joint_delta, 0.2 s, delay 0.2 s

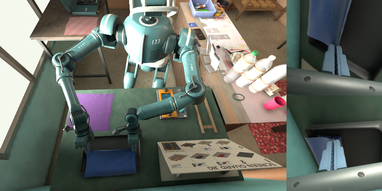R joints 86 31 -99 71 -107 46 122, 674 -162 48, 54 18 -82, -79 -23 -57, 2. L joints 93 14 -111 81 -121 71 5, 607 72 51, 55 18 -81, -78 -24 -58, 2. Torso joints 291. Base. Camera 692 115 798, -48 -8 -87, -23 97 4

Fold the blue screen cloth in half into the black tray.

R491544492576486528532498 L481507508550507523530498 T503
